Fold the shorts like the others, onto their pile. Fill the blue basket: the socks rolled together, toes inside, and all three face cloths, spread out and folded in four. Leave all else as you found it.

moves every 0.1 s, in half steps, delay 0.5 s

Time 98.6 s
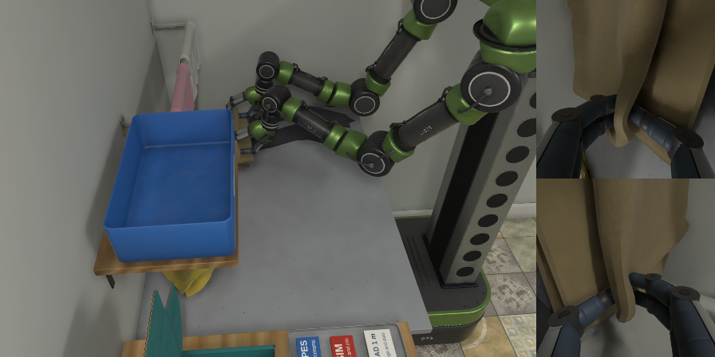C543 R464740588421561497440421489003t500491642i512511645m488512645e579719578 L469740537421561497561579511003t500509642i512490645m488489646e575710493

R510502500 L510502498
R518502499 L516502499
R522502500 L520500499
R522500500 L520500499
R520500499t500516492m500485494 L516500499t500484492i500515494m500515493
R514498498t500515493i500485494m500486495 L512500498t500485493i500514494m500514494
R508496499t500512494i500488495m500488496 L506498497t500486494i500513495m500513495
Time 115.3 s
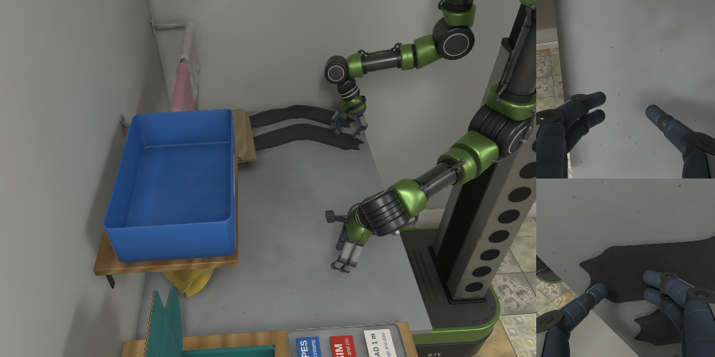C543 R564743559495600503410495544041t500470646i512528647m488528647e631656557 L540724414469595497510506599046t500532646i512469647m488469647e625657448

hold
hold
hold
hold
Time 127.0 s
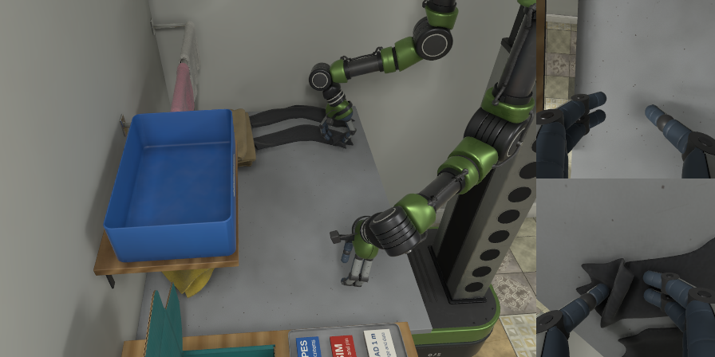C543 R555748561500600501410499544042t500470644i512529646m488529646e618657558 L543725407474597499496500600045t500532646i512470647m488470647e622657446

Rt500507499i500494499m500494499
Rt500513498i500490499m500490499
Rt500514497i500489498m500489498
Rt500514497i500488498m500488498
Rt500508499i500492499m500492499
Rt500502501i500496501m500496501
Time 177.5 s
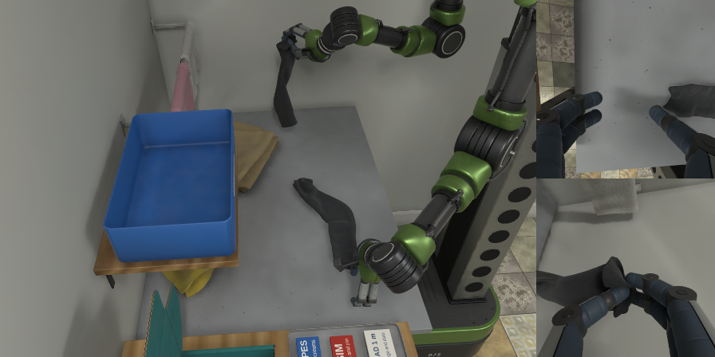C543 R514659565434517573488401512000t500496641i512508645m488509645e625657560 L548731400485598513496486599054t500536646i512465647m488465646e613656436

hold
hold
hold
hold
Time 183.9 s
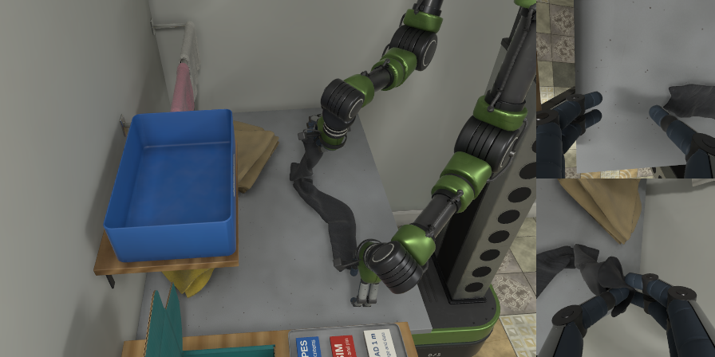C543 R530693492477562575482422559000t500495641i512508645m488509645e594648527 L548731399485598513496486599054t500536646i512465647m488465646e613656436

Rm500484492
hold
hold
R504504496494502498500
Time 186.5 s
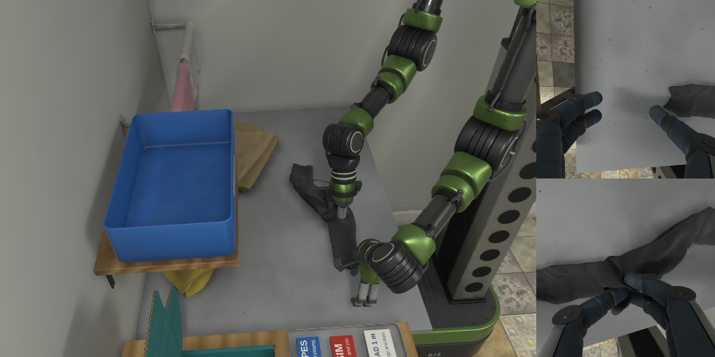C543 R542730456497596526490473596000t500495642i512507645m488508646e593647524 L548731400485598513496486599054t500536646i512465647m488465646e613656436

R509538477484504501500
R509536479484504499500
R509534481486504499500
R507526488488502501500
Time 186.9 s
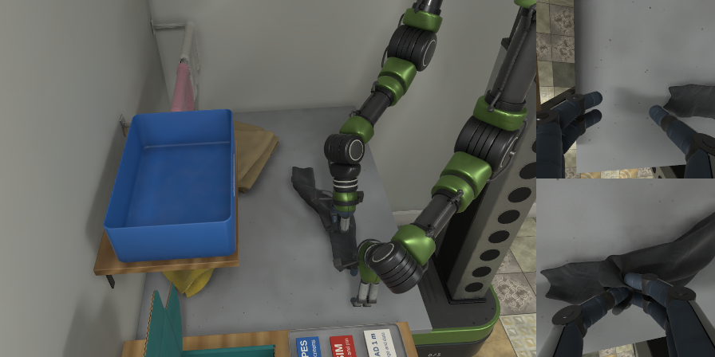C543 R545738451499599514493486599000t500495642i512507645m488508646e593646523 L548731400485598513496486599054t500536646i512465647m488465646e613656436

R504516492490502501500
R504510498
hold
hold
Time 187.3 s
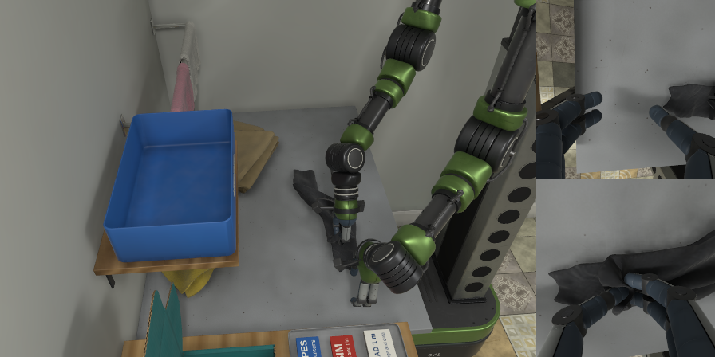C543 R546744447500600506495494600000t500495642i512507645m488508646e591644520 L548731399485598513496486599054t500536646i512465647m488465646e613656436

hold
hold
R502498498
R502498496t500510495i500490495m500489495
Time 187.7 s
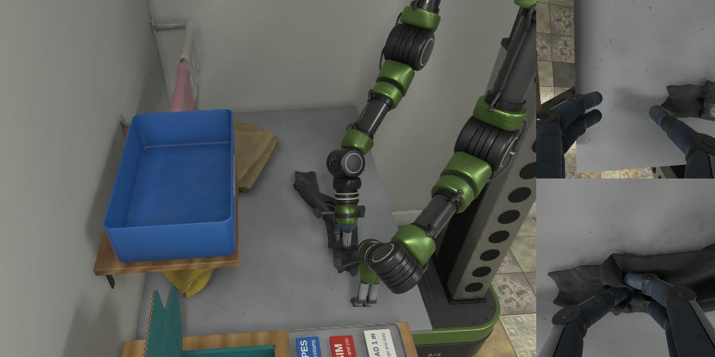C543 R546748445500600501496499600000t500495642i512507645m488508646e590643519 L548731399485598513496486599054t500536646i512465647m488465646e613656436

R502500494t500498500i500500499m500499498
R502500494t500490504i500507502m500506501
R504500494t500485504i500512502m500511501
R504500494t500487504i500510502
R504500496t500486502i500514501m500514501
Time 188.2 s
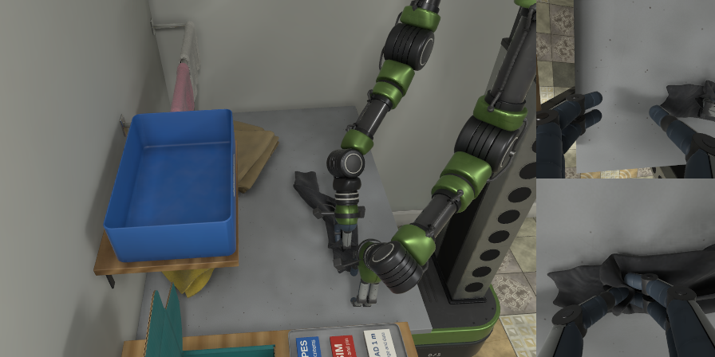C543 R546748445500600501496499600000t500495642i512507645m488508646e589643519 L548731400485598513496486599054t500536646i512465647m488465646e613656436

R502500496m500510501
R502500496t500487500i500514500m500513501
R502500496t500489500i500511500m500510501
R504500496t500489500i500511500m500511500
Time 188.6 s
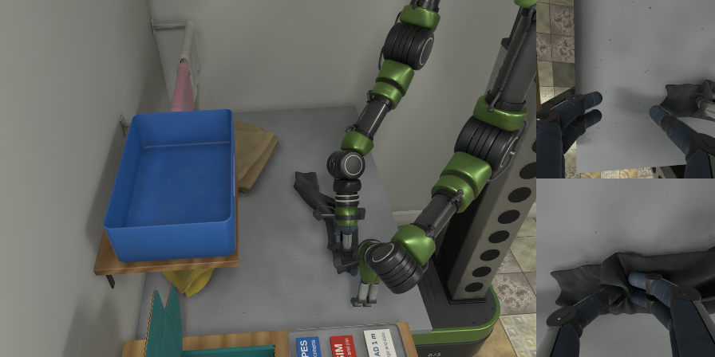C543 R546748443500600501496499600015t500483645i512515646m488515646e588641517 L548731399485598513496486599054t500536646i512465647m488465646e613656436

R504500496t500490500i500511500m500511500
R504500496m500510500
R502500496t500495499m500506500
R502500496t500502500i500499500m500499500
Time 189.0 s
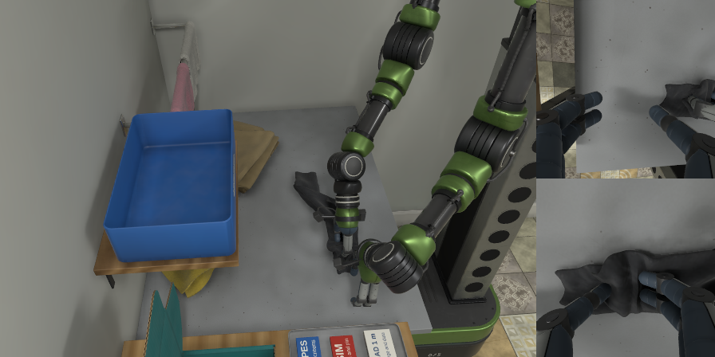C543 R546748442500600501496499600038t500471646i512527646m488526647e587640515 L548731400485598513496486599054t500536646i512465647m488465646e613656436

R502500496t500510499i500492500m500492500
R502500496t500515498i500488499m500488499
R504500496
Rt500507499i500493499m500492499
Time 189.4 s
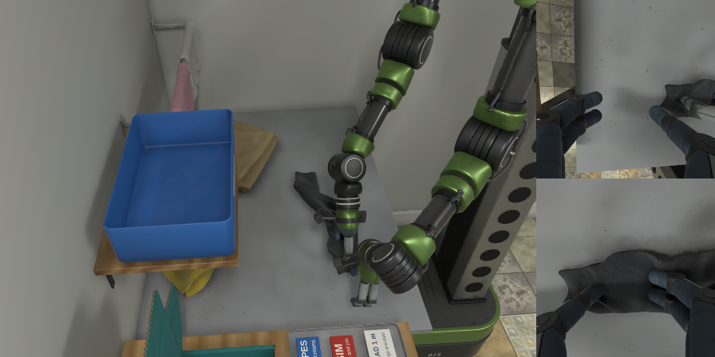C543 R547748441500600501496499600055t500463645i512536646m488535646e586639513 L548731399485598513496486599054t500536646i512465647m488465646e613656436

R502498500i500496500
R502498502498500500500t500500501
Rt500499501i500499501m500499501
Rt500498501
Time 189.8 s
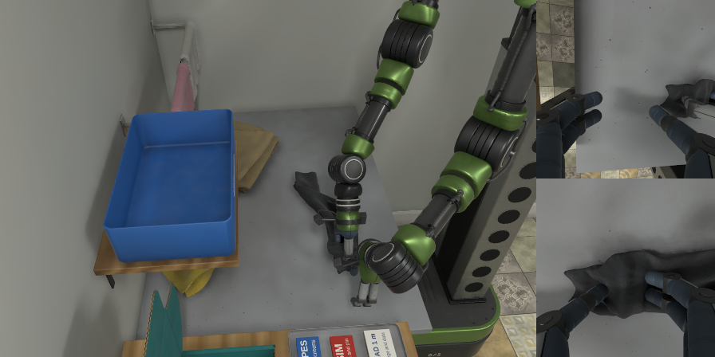C543 R546748440500600501496499600034t500476644i512527645m488527646e585636510 L548731400485598513496486599054t500536646i512465647m488465646e613656436

hold
R502496502t500498501i500501501m500501501
R502490502t500494501i500505501m500505501
R502482502t500491501i500508501m500509501
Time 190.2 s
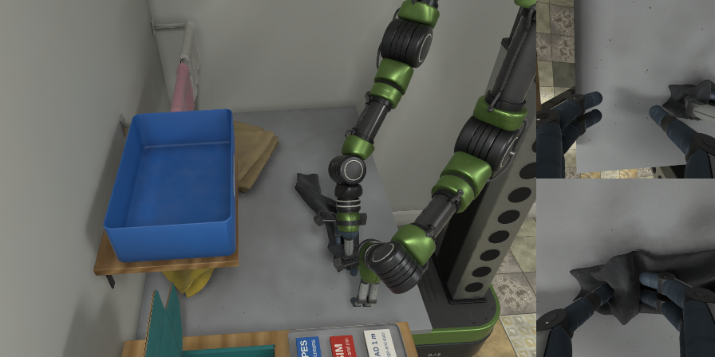C543 R547748439500600501496499600029t500477644i512524645m488523645e585636510 L548731399485598513496486599054t500536646i512465647m488465646e613656436

R502472504t500489500i500510500m500511500
R502462506t500493500i500506500m500507500
R502456506t500495500i500505500m500505500
R502458506t500497500m500503500
R502462504
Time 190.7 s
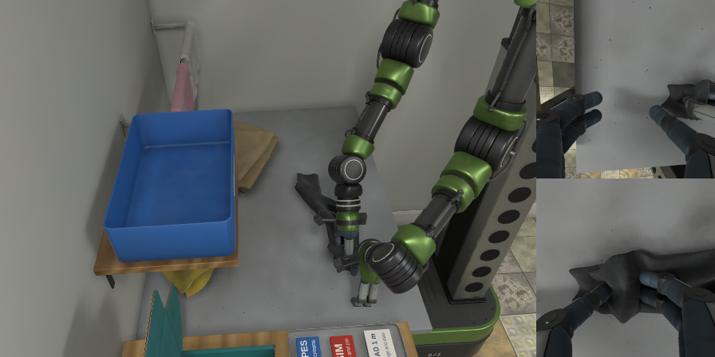C543 R546747439500600500496500600035t500473645i512526647m488525647e586638512 L548732399485598513496486599054t500536646i512465647m488465646e613656436

R500468506t500496500i500504500m500504500
R499476512500504500500
R493480524500506500500t500495500i500505500m500505500
R490484539500508500500
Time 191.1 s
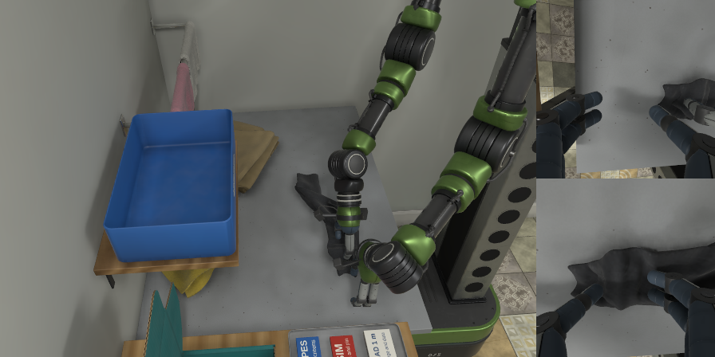C543 R547742440500600500496500600053t500464645i512534647m488534647e591643518 L548731400485598513496486599054t500536646i512465647m488465646e613656436

R485484553500508500500t500495500i500505500m500505500
R480486567500508500500
R475486580500510500500t500495500i500505500m500505500
R469486592500510500500t500497500
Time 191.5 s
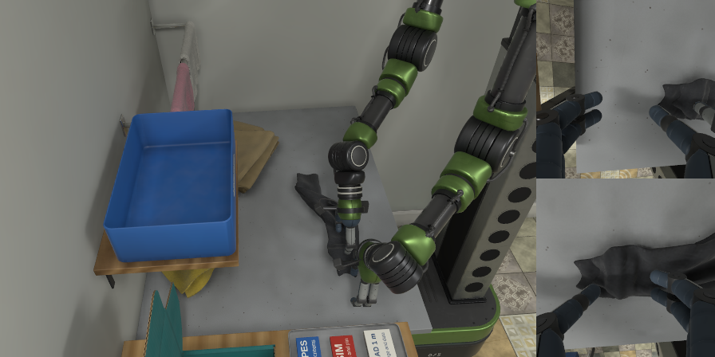C543 R546737440500600500497500600060t500461645i512538647m488538647e593646522 L548731399485598513496486599054t500536646i512465647m488465646e613656436

R466486602500512500500t500495500i500505500m500505500
R464488610500512500500
R463488616500512502500t500495500i500505500m500505500
R461490622502512502500i500504500
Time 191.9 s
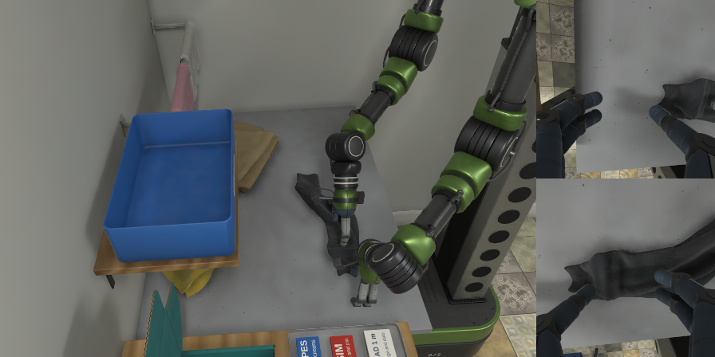C543 R544735449500600500501500600069t500456645i512542647m488542647e596650530 L548731400485598513496486599054t500536646i512465647m488465646e613656436

R459490627502512500500t500495500i500505500m500505500
R457490629502512500500
R457490629500514500500t500495500i500505500m500506500
R457490627500514500500
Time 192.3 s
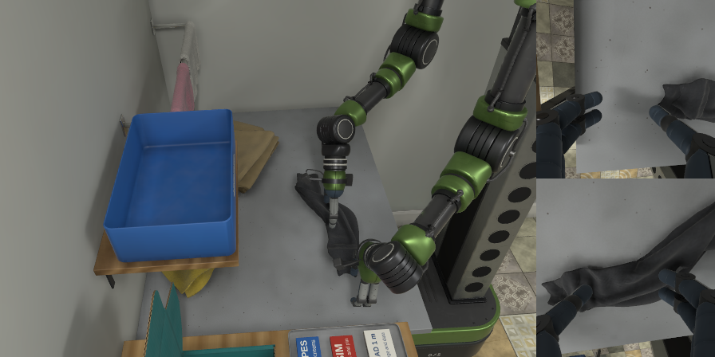C543 R538733465500600500508500600079t500451645i512547647m488547647e601653541 L548731400485598513496486599054t500536646i512465647m488465646e613656436

R457490627500514500500t500495500i500505500m500505500
R459490623502512502500
R461492618502512500500t500495500i500505500m500505500
R464494612502512500500
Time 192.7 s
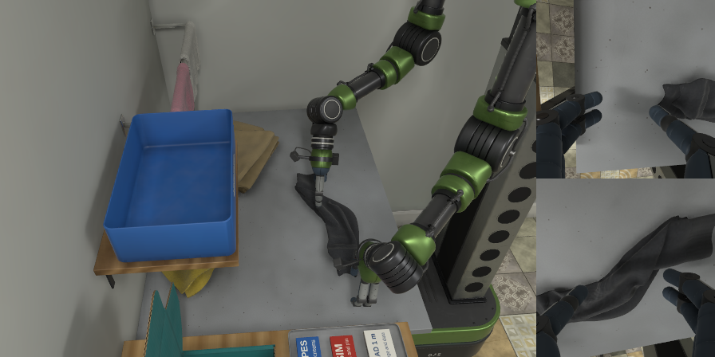C543 R531731485500600500515500599089t500446645i512552647m488552647e605655549 L548731400485598513496486599054t500536646i512465647m488465646e613656436

R466494602502512500500t500495500i500505500m500505500
R469496594502510500500
R473494582500510502500t500495500i500505499m500505499
R478496569500510502500t500497500
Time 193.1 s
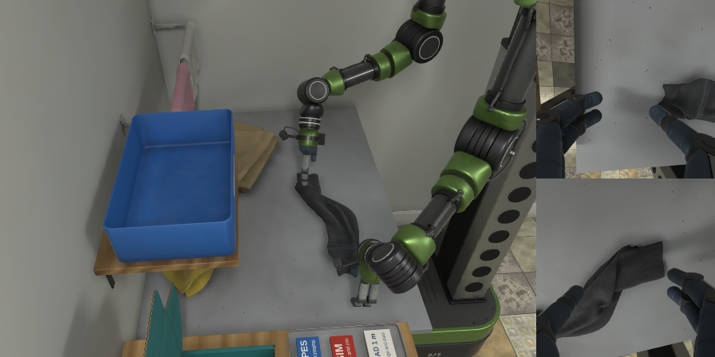C543 R524730505500600500522500598099t500441645i512557647m488557647e607656553 L548731400485598513496486599054t500536646i512465647m488465646e613656436

R483496555500508502500t500496500i500505500m500505500
R488498539502508500500i500504500
R493498524m500502500
R497498514
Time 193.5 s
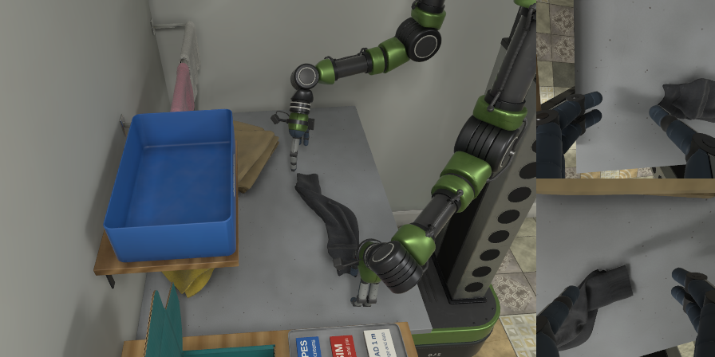C543 R518729521500600500528500596109t500436645i512562647m488562647e606656555 L548731400485598513496486599054t500536646i512465647m488465646e613656436

hold
hold
hold
R502498500
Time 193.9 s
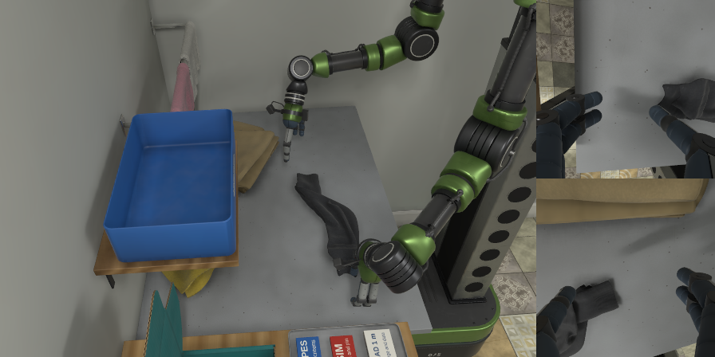C543 R515728530500600500533500595119t500431645i512568647m488568647e605656556 L548731400485598513496486599054t500536646i512465647m488465646e613656436

L502496502
Re502516500 Le502516502
Re504528500 Le504530506
Re506540502 Le506542506
Re504544500 Le506544506
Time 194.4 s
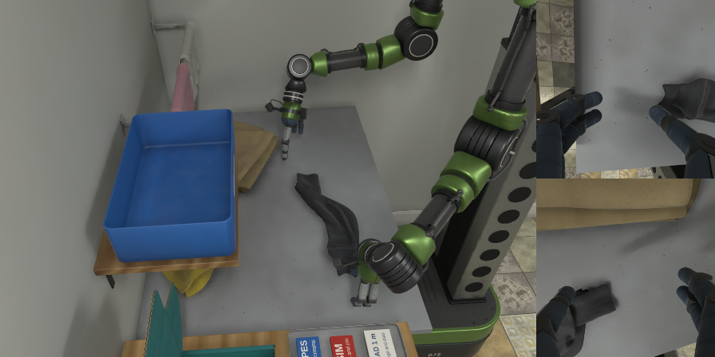C543 R515728531500600501533500594120t500431645i512568647m488568647e605656556 L548731400485598513496486599054t500536646i512465647m488465646e613656436

Re504542500 Le504542506
Re502536500 L502500500e502536504
R502500502 Le500526502
hold
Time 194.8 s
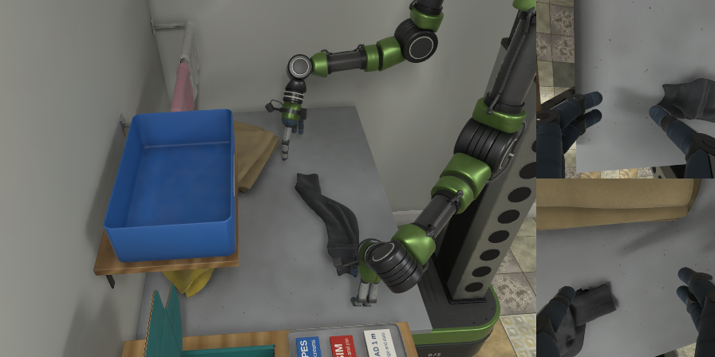C543 R515728531500600500533500594120t500431645i512568647m488568647e606659557 L548731400485598513496486599054t500536646i512465647m488465646e614659436

R502500502
hold
hold
E500496
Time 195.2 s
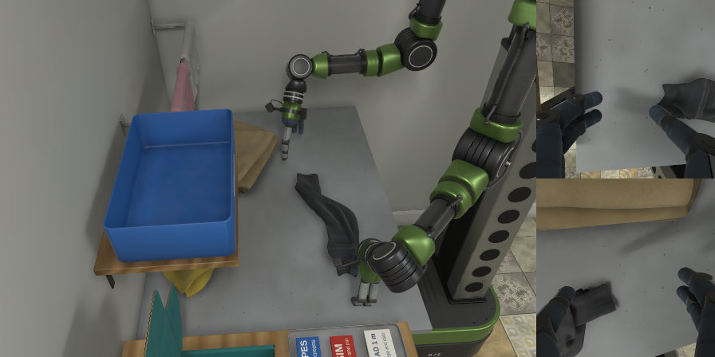C543 R515728531500600501533500594120t500431645i512568647m488568647e606665557 L548731400485598513496486599054t500536646i512465647m488465646e615665437

E500482
E500466
E500462
hold
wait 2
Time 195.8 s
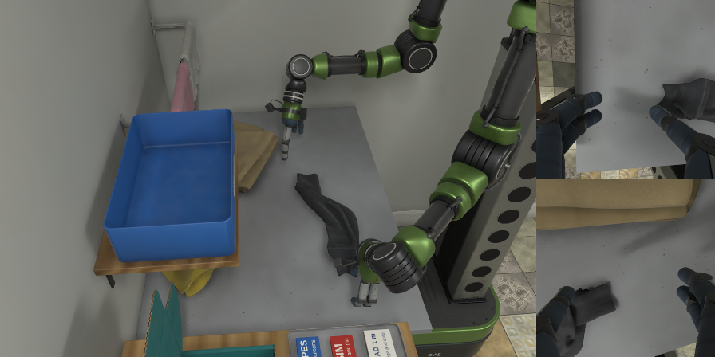C543 R515728531500600501533499594120t500431645i512568647m488568647e606666557 L548731400485598513496486599054t500536646i512465647m488465646e615666437

hold
hold
hold
hold
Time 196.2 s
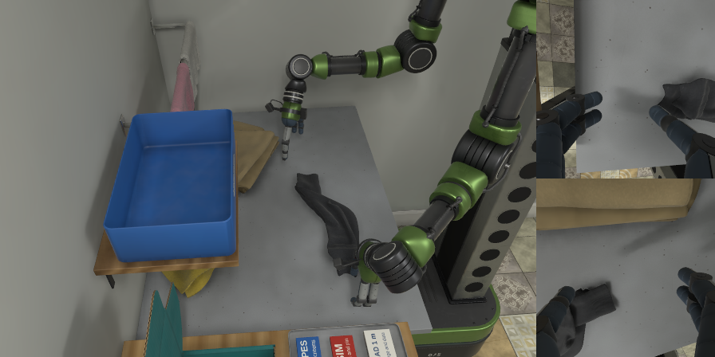C543 R515728531500600501533499594120t500431645i512568647m488568647e606666557 L548731399485598513496486599054t500536646i512465647m488465646e615666437

R496500492500504502500
R487502485500508502500
R476506469502512504500
R464510458502516506500
R453514445504518506500
R444518437504520506500
R438518431502520508500
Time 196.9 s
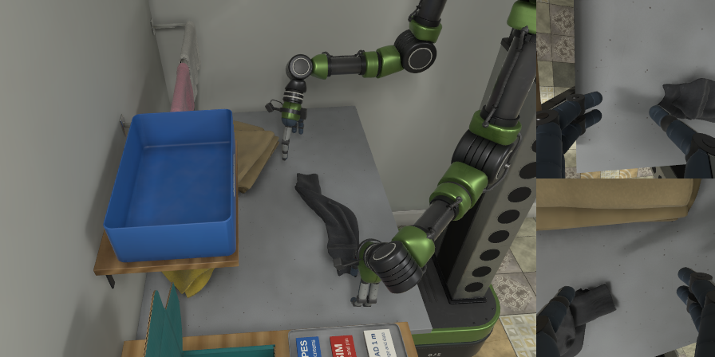C543 R514729530500600501534500594120t500431645i512568647m488568647e606666556 L548731400485598513496486599054t500536646i512465647m488465646e615666437

R438520429502520508500
R440522433502520508500
R447522441502518506500
R455522454502516506500
